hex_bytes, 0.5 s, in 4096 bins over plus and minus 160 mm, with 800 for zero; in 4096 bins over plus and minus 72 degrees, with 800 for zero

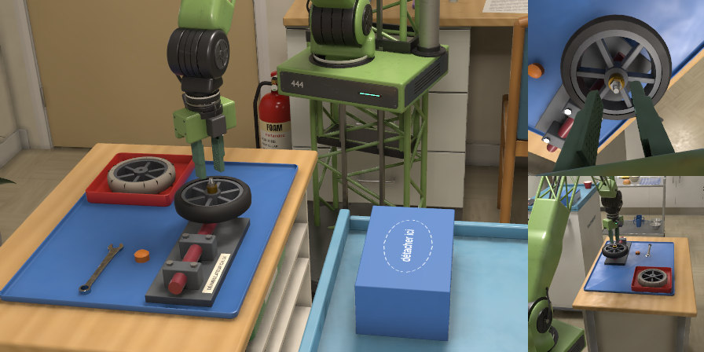R -148 727 1507, 0 100 0, 77 0 64, 32. Base. Camera 1600, -3 44 90, 100 6 0

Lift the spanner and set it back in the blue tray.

8028037B6800800800B1D800800800
